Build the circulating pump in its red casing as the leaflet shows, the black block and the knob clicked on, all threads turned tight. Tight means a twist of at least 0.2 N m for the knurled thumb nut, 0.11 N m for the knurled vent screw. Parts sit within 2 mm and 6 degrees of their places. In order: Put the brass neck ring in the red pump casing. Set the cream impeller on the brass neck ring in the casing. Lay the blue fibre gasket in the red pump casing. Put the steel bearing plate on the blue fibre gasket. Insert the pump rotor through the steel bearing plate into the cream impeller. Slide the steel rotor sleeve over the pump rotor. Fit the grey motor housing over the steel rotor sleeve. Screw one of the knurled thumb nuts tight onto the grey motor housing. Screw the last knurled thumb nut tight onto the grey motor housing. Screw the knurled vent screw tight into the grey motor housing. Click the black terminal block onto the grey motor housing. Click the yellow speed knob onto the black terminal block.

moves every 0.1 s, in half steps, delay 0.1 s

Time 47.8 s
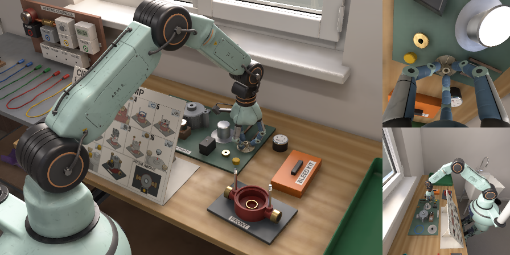C536 R530731533500600500565500576027t500478646i518510646m481511646e479610490

Ri501501500
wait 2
Rm499501501
Rt500505500i497498500m503498500
hold
Rt500505500i496498500m504498500
Rt500505500i496498500m504498500
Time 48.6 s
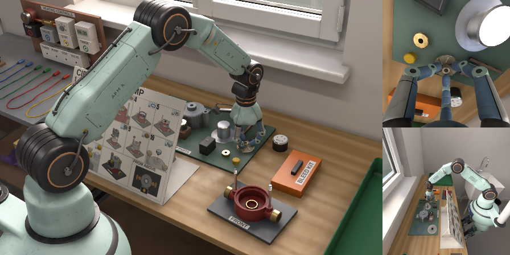C536 R530731533500600500565500576022t500482646i517510646m483509646e479610490

Rt500505500
Rt500499500i497498501m503498501
Rt500499500i497498501m503498501
Ri496498500m504498500
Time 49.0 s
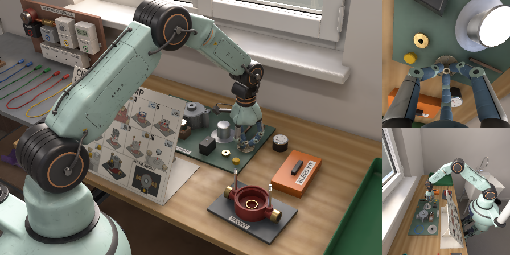C536 R530731533500600500565500576014t500485647i514508646m487508646e479610490

Rt500501499i498500499m501500499
Rt500505498i495498497m505498497
Rt500508497i491495495m509495495
Rt500509496i489494494m512494494
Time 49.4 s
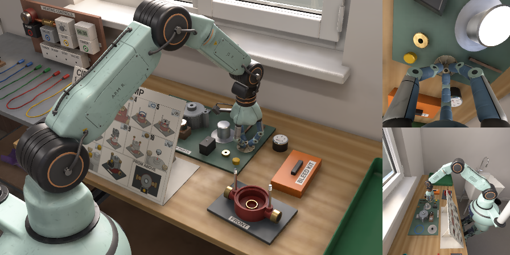C536 R530731533500600500565500576012t500485646i512507646m488506646e479610490

R500494500m511494494
R501466498
R502436490i489494494
R506420472
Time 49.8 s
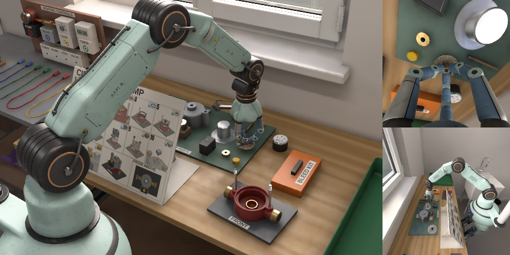C536 R530726532500600500565500576011t500486646i512507646m489506646e478608489

R515422454
R523444434
R525470424
R525488424
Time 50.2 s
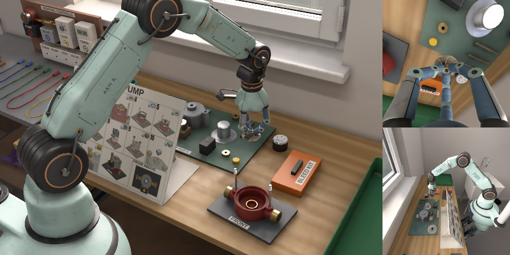C536 R534712521500600500565500576011t500486646i512506646m489506646e476598481

R521498422
R514500409
R505502393
R493502390
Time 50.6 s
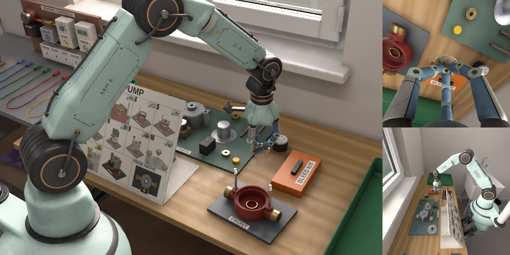C536 R538711502500600500565500576011t500486646i512506646m489506646e477593473

R481502398
R475500415
R471504425
R469512424
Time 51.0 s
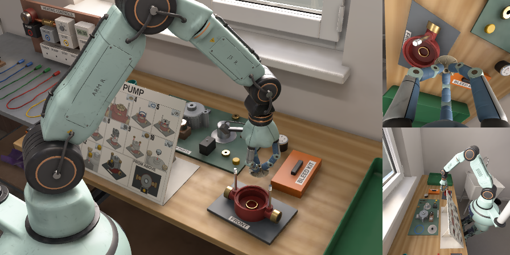C536 R535711482500600501565499576011t500486646i512506646m489506646e475587463

R470522426
R478532446
R489532472
R495520490
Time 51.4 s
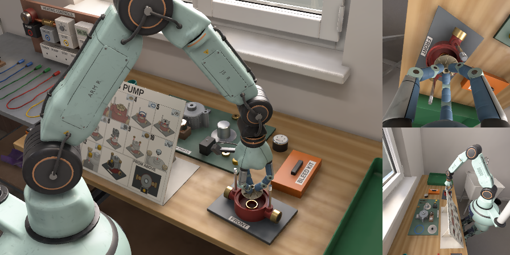C536 R529717467500600500565500576011t500486646i512506646m489506646e474585458

hold
hold
hold
hold
hold
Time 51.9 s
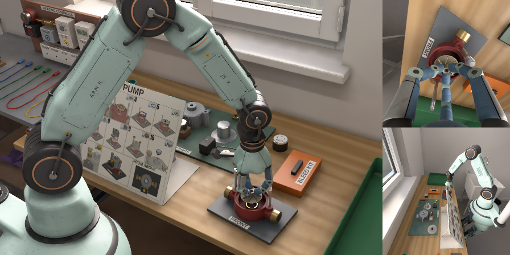C536 R528718466500600500565500576011t500486646i512506646m489506646e476586458

hold
R502510501
R504520501
R504524501
R502524501i488495494m510495495
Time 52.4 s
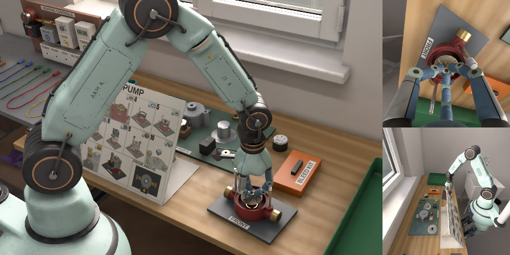C536 R529721466500600500565500576011t500486646i512506646m489506646e477587458

R500524500
R500520500
R500512500
hold
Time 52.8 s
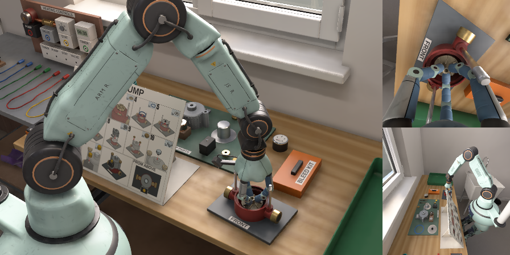C536 R529726466500600500565500576011t500486646i512507646m489506646e480590459

hold
Rt500506498i492496496m508496496
R500498500t500502499i497499499m503499499
R500496500t500499500i501501500m499501500
R500490500t500497500i503502500m497502500
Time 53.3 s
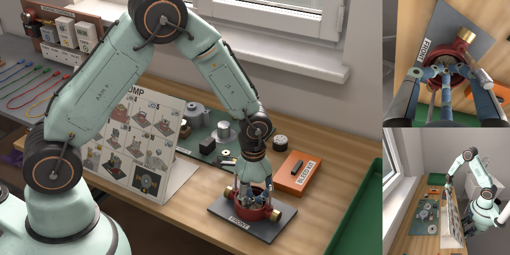C536 R529726467500600500565500576011t500486646i512507646m489506646e480590459

R500476500t500496500i503502500m496502500
R500464500
R498464499i502501500m497502500
R500472500t500499500i502501500
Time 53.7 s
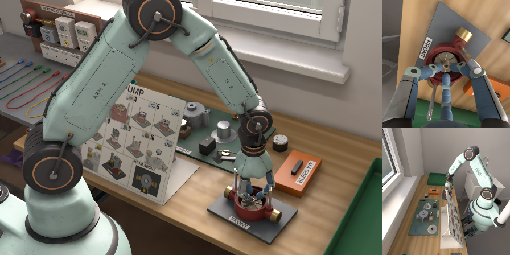C536 R529721467500600500565500576019t500482646i515509647m485508647e478587458

R500484500t500499500
hold
Rt500499500
hold
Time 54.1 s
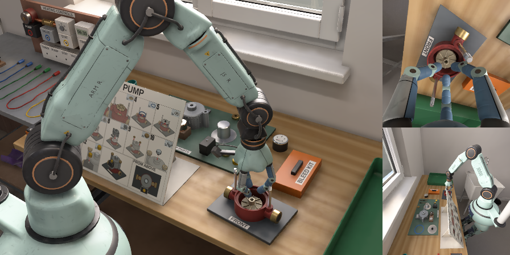C536 R529717466500600500565500576022t500481646i517510647m483510646e475585457

Ri501500500m499500500
Rt500491503i508504503m492505503
Rt500471506i525514506m475515506
Rt500453504i542525503m458525503
Rt500452498i545526497m455526497
Rt500464494i532519494m468518494
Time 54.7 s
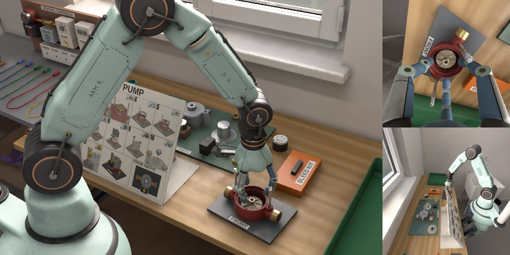C536 R529717467500600500565500576075t500453652i539522653m461523652e475585457

hold
Rt500493498
Rt500498499
hold
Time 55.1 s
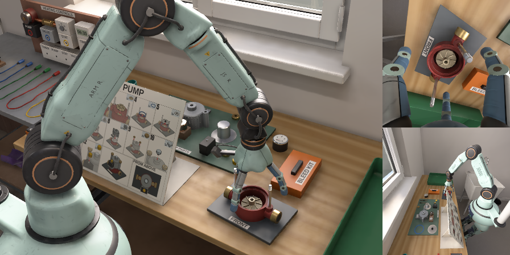C536 R529717466500600500565500576142t500418647i570541647m430540647e475585457

R500494500t500506500i495497500m505497500
R499468502t500513500i490494500m510494500
R499438508500502500500t500512500i490494500m510494500
R497420529500504500500t500509499i491495499m509495499
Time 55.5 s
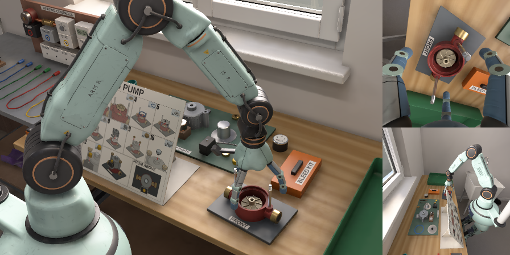C536 R529714467500600500565500576135t500424647i565538647m435538647e473584457

R494420554500504500500t500506500i491495500m510495500
R491446580500506500500t500505500i491494500m510494500
R489474601500508500500t500506500i490494500m511494500
R486494615500510500500t500507500i490494500m510494500
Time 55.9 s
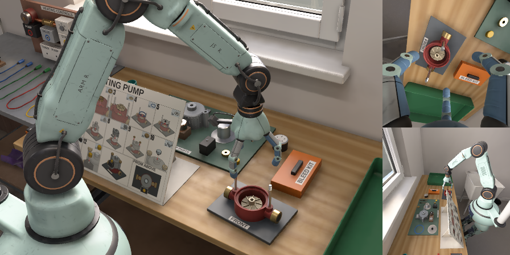C536 R527699478500600500568500574110t500435647i553531647m447531647e464578459

R479504622502510501500t500508500i490494500m510494500
R470508621502510501500t500508500i490494499m510494497
R463508623502510501500t500508500i490494495m510494494
R456508620502510501500t500509500i490494491m510494490
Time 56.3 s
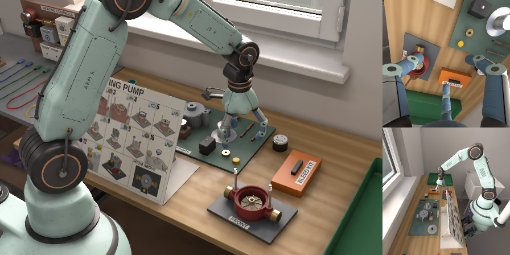C536 R523699504500600499573500568085t500444647i542524647m459524646e463581469

R450508620502510501500t500509500i489493487m511493489
R446508618502512501500t500511495i490494490m510494492
R443508620502512501500t500512491i490495495m509495496
R443506615502510501500t500512488i491495498m508495498
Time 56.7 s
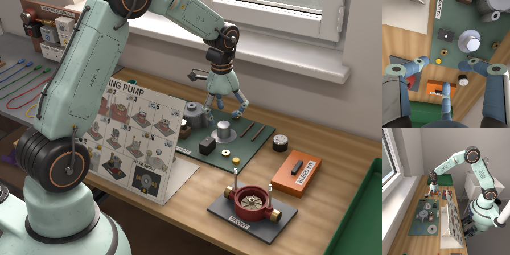C536 R512700531500600499579500562056t500455646i528516634m473515634e461586481

R440508616502510501500t500513490i489494499m510494499
R440508612502510501500i495497499m505497499
R437508615502510501500t500507498i496497500m505498500
R437506613502510501500t500505499i498499500
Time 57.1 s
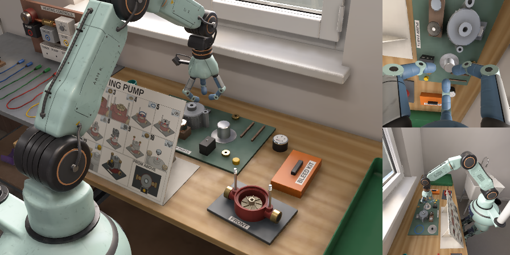C536 R498702556500600499583500555029t500471633i517510632m483510633e457594493

R437508615502512501500t500505500m502499500
R437510615502512501500t500507500
R438518611502510501500t500506500
R446542597502508501500t500505500
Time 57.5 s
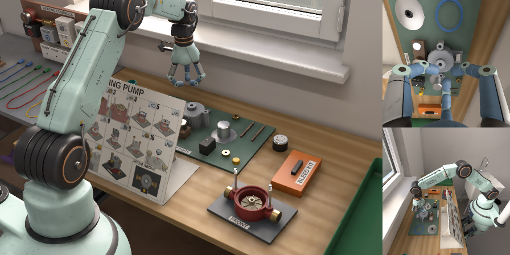C536 R484704581500600499588500548022t500478633i515509632m485509633e452607507

R460568577502506501500t500501499i497498499m503498499
R475590548502504501500t500499500i500500501m500499500
R490598522t500501499i497498498m503498498
R499582508t500502501i501500501m499501501
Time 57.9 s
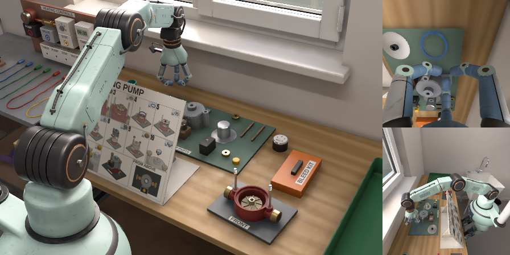C536 R474717598500600499590501543017t500481632i514508632m486508632e449627519

R501554503
R503526499m498501501
Ri501501500
hold
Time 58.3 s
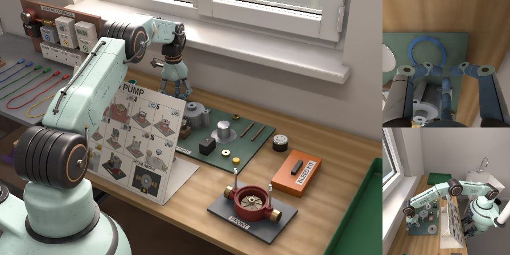C536 R474730599500600500590500543017t500483633i514508633m486508633e449635522

hold
hold
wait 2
R493514495
R486530492
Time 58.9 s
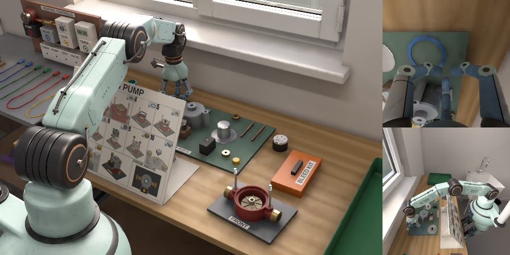C536 R474730599500600500590500543018t500483633i515509632m485508633e450634521

R490538494
R497536497
R500522500500502500500
hold
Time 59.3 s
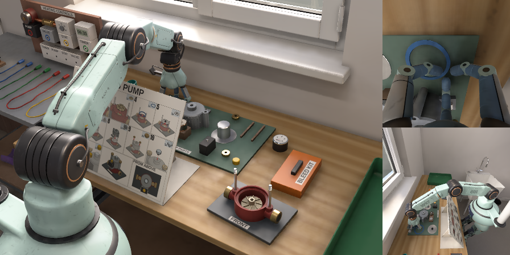C536 R472737598500600500590500543018t500483633i515509632m485508633e449636522

Rt500499500
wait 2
Rt500505500i496498500m504498500
hold
Ri496498500m504498500
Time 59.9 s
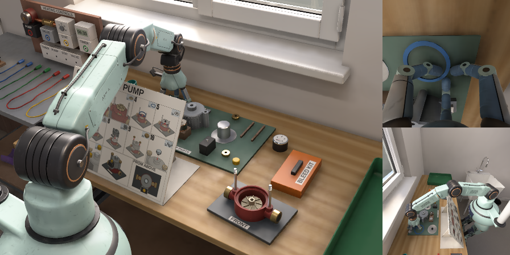C536 R472738598500600500590500543017t500484633i514508632m486508632e449637522

Rt500504500i496498500m504498500
Rt500504500i496498500m504498500
Rt500499500i496497500m500500501
Rt500501498i498498498m502498498
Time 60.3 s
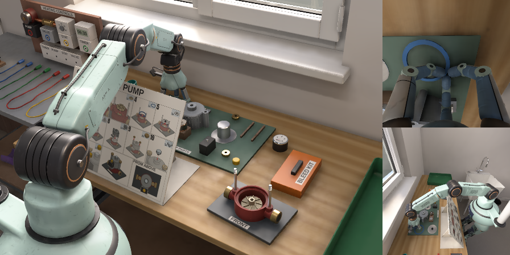C536 R472738598500600500590500543007t500489633i510506633m490506633e449637522

Rt500503497i496497496m504497496
R500500500i498498497
R500496500t500504498i497497497
R502492501m502497498
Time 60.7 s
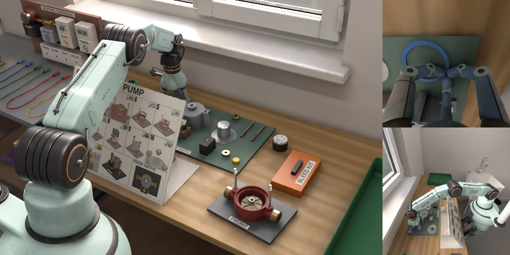C536 R472738598500600500590500543006t500488632i508506632m491506632e449637522

R500488500
R500472500
R500448500
R501422498
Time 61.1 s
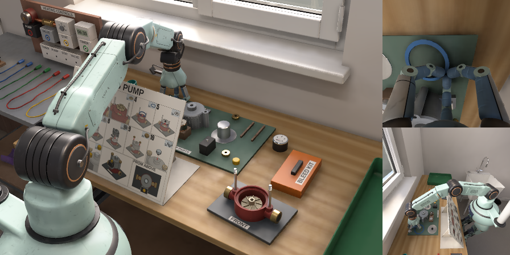C536 R472735598500600500590500543005t500488633i508506632m492506631e449635522

R499404497i499496498m501496499
R506406485498498499500
R515424465498496499500
R530448439500494500500
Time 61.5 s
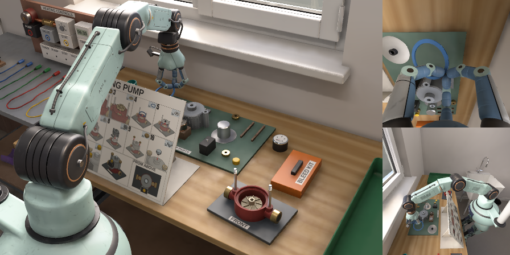C536 R473715597500600500590500543005t500488634i508505631m492505631e448622518

R545468410500492500500t500506496i499498500m499498500
R554480394500490500500
R556480387500488500500
R556480387497490501500
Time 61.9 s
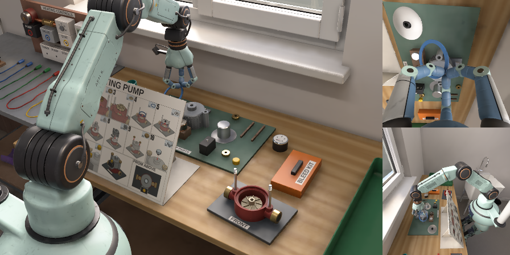C536 R482707579500600501587499549004t500487634i508504631m492504631e452604506

R557482385497490501500
R557482385498488499500t500506495i500498500
R557480385498488499500
R556480387498490499500
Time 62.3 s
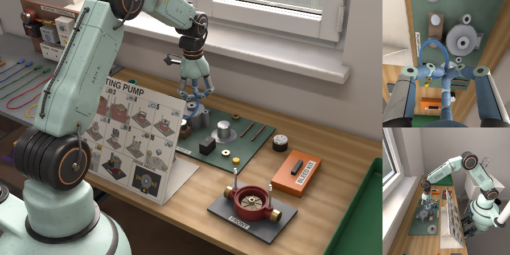C536 R495703554500600501583500556004t500488634i508504631m492504631e455591491

R558482387498490499500
R558482387498488499500
R558480389498488499500
R556480389498490499500
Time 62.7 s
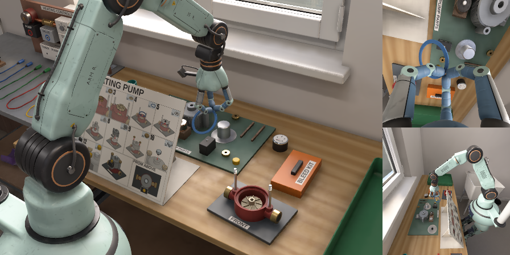C536 R508698529500600501578499563004t500488634i508504631m492504631e458583478

R556480389498490499500
R558480389498490499500
R558482389497488501500
R558482389497488501500
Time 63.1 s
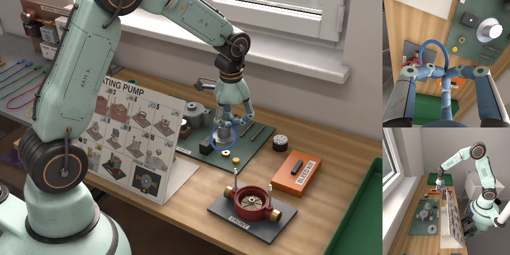C536 R520694504500600501572499569004t500488634i508504631m492504631e460578466

R556482393498490499500
R549492405498492499500
R537512431498494499500
R524544460498496499500
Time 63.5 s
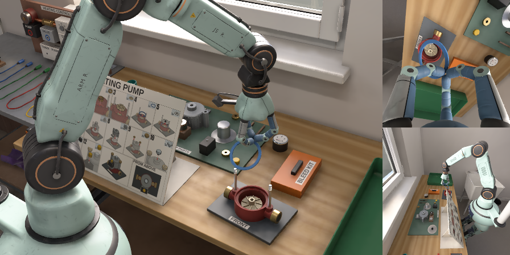C536 R532691480499600501567500574004t500488634i508504631m492504631e463578458

R512578481
R504598495
R502600501
R500580500
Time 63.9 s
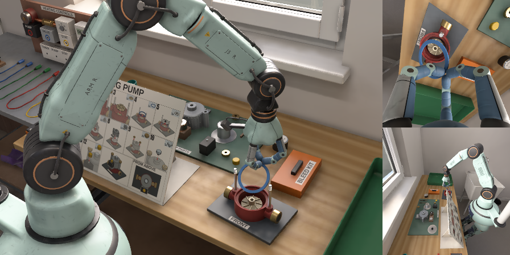C536 R535706474499600500565500576004t500488634i508504631m492504631e472584459

R500556500
R500530500
hold
R498502499
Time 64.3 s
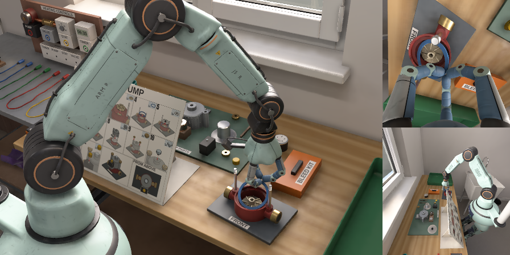C536 R535719474499600500565500576005t500488634i508505631m492505631e479590461

hold
hold
hold
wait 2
R499512497
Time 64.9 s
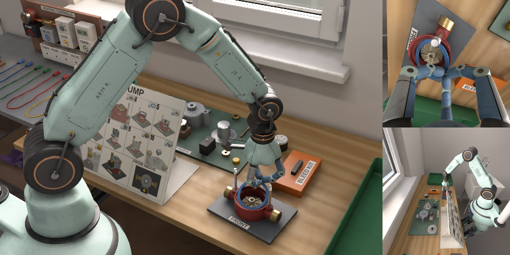C536 R535719474500600500565500576005t500488634i508505631m492505631e479590461

R496524494
R494520493
hold
Rt500500501i497495497m503496498
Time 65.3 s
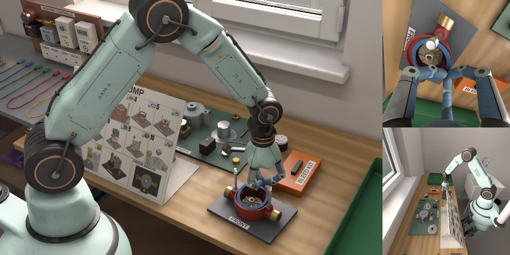C536 R535722474500600500565500576004t500493630i508508632m492507632e481591461

Rt500499501
Ri497495497
hold
Ri497495497
Rt500498501i499496498m501496499
Rt500494502i502498500m497499500
Rt500492502i505499500m494500501
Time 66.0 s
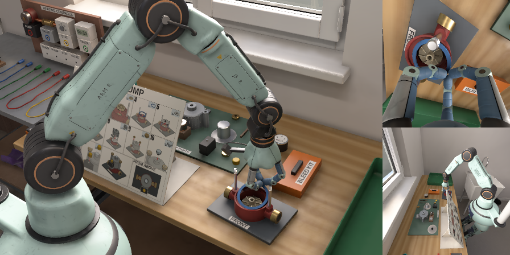C536 R535722474500600500565500576005t500492631i508509632m492508632e481591461

Ri505499500m494500501
R497504497500500500500i505498500m495499501
R497502497i503497500m496497500
R499498497
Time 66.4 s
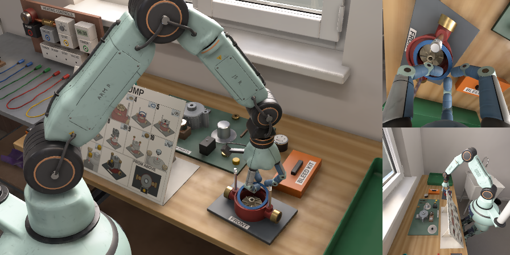C536 R535722474500600500565500576017t500484633i513510633m487510633e481591461

R498492499i501497500
R498472499m499497500
R498452499
R498452499i499500500m501500500
